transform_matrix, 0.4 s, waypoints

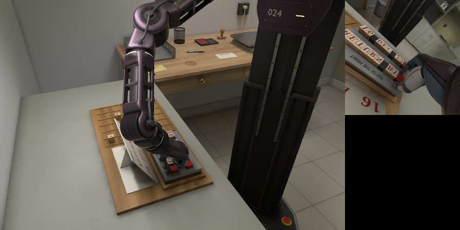R 426 -149 59, 1 0 -100, -81 58 -1, 15, tips 13 19 104, 13 56 105, 5 38 53, -9 36 47, -18 35 43. Base. Camera 874 129 591, -70 -44 -56, -54 84 0
matrix: -0.582 -0.813 0.006 0.426 -0.813 0.582 -0.001 -0.149 -0.003 -0.006 -1.000 0.059; gripper: 0.015; thumb: 0.013 0.019 0.104; index: 0.013 0.056 0.105; middle: 0.005 0.038 0.053; ring: -0.009 0.036 0.047; little: -0.018 0.035 0.043
base: 0.000 0.000 0.000

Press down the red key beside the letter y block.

matrix: -0.573 -0.820 -0.001 0.429 -0.820 0.573 -0.001 -0.149 0.002 0.000 -1.000 0.084; gripper: 0.016; index: 0.013 0.057 0.105; middle: 0.005 0.037 0.059; ring: -0.009 0.035 0.052; little: -0.018 0.034 0.047
base: 0.000 0.000 -0.001
